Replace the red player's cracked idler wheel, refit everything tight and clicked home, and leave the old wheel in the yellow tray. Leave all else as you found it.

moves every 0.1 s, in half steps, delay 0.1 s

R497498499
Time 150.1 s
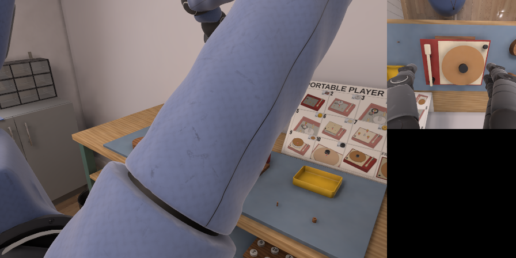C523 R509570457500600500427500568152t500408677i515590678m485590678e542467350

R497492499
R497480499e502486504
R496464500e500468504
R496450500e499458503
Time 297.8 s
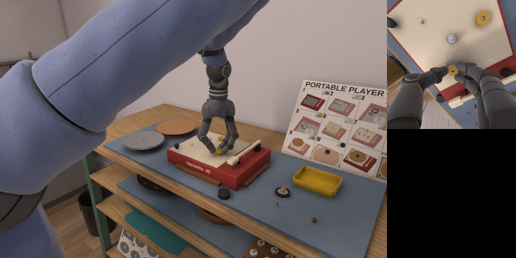C523 R512602456500600500597500525014t500482676i515518677m485518677e532465360

R497488501e508510496
hold
hold
hold
R499478502500502500500e513514492
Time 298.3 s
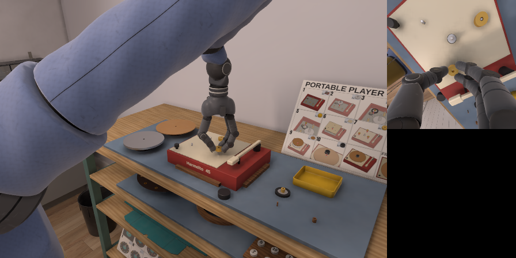C523 R512601456500600500597500525014t500482676i515518677m485518677e533467358

R507462504500506500500e519522486
R530456516500518500500e513516492
R554460531500532500500e503508507
R572474544498544499500e502510523
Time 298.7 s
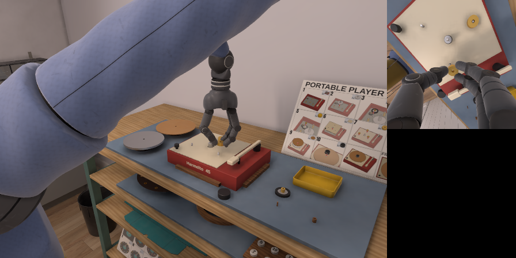C523 R515595458500600500598500519014t500482676i515518677m485518677e535469356

R585488550498550499500e505520535
R590496553498554499500e508528539
R591500552501554498500e507532543
R591510552501554498500e506536548
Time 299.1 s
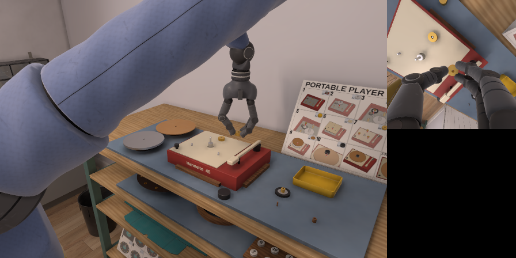C523 R533592469499600499599501483014t500482676i515518677m485518677e535472363

R587520549499552497500
R581540545501548496500
R568560539501542496500
R548574525501530498500
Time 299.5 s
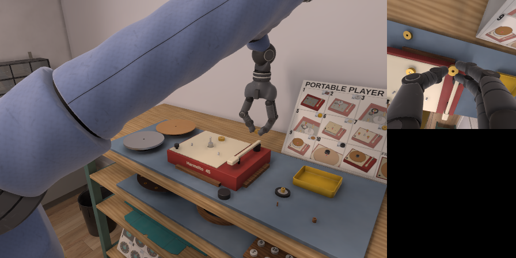C523 R552597479499600499585501447014t500482676i515518677m485518677e537481373

R528576516501518498500
R510564507
R501546503e516544508
R497522501
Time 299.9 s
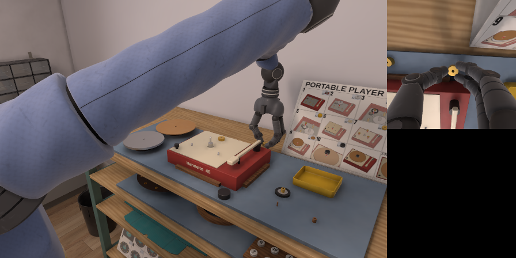C523 R560613484499600499575501434014t500482676i515518677m485518677e540492380

R497506498501500498500
hold
hold
hold
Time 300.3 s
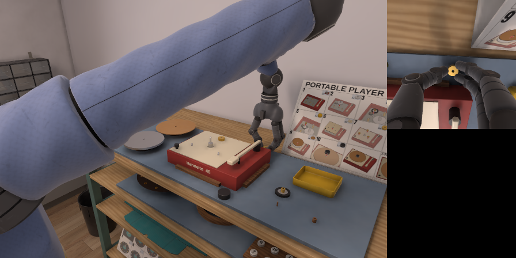C523 R560616484499600500576500434014t500482676i515518677m485518677e541495379

hold
R497498501
R497502501
R497504501
R498506499t500506498i500496499
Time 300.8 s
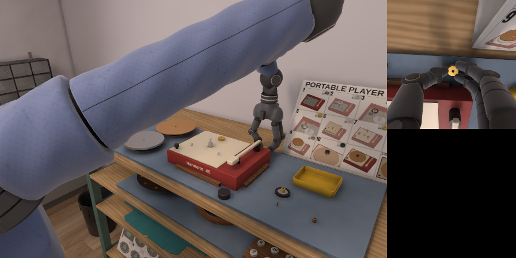C523 R560616484500600500576500434014t500482676i515518677m485518677e541495380

R498506499
R497506501
R496506499
R497496501
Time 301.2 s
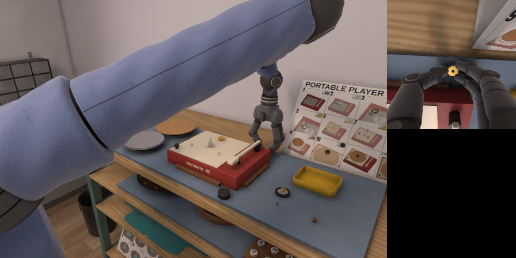C523 R560618484500600500575500434014t500482676i515518677m485518677e542496380

hold
hold
hold
hold
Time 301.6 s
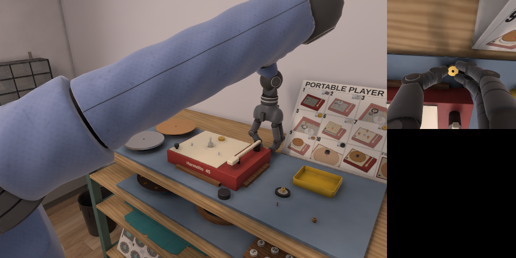C523 R560618484500600500576500434014t500481676i515518678m485518677e542496380

hold
Rt500503499i500497499m500497499
Rt500501500i500499500m500499500
Rt500499500i500501500m500501500
Rt500498500i500503500m500503500
Rt500496500i500504500m500504500
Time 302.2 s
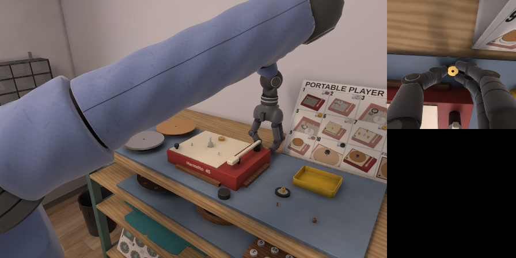C523 R560618484500600500576500434015t500480676i515518678m485518678e542496380

Ri500504500
hold
hold
R496496499
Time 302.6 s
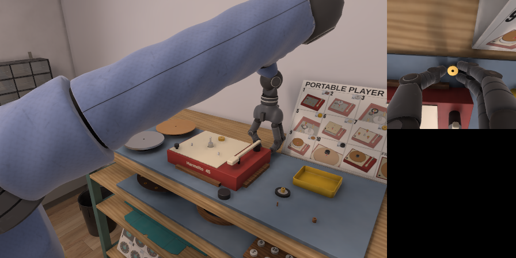C523 R560618484500600500576500434023t500477676i515522678m485522678e542496380

R496492499
R498486499
R498478499t500499500i500501500m500501500
R496468499500502500500
R493452500500508500500
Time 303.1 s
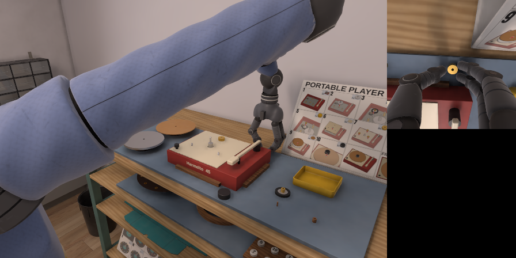C523 R560616484500600500576500435024t500476676i515522678m485522678e541495379

R490438501498526499500t500499500
R480432501498560499500
R470436502498586499500
R468450500497596501500
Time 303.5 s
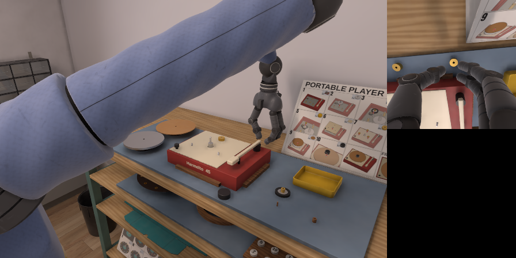C523 R558604484500600500559500419025t500475676i515523678m485523678e540491377

R467466502499596502500e503510502
R467478502500594500500e505512503
R467482502498592499500e506516502
R467486502497592501500e507520504
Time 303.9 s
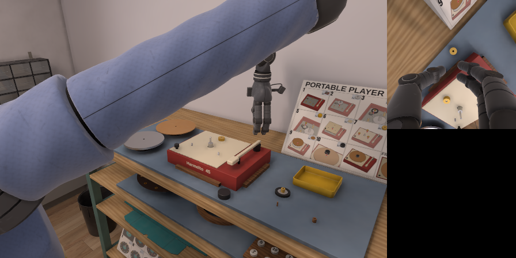C523 R552596484500600500491500400026t500475676i515523678m485523678e541491376

R468490500499592502500e507522507
R470490502499590502500e507520504
R471492500499586502500e506518506
R470494502498584499500e494496508
